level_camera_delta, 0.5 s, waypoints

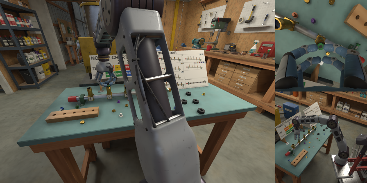R -191 270 600, -3 100 -4, -75 -4 -66, 13, tips 18 -15 131, 18 14 131, -18 10 129, -18 -8 129. Base. Head -47 27. Camera 366, 0 46 89, 100 0 0

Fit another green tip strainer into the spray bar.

R500500500500500500504t500498499i500503499m500504500r500496500 B500500500
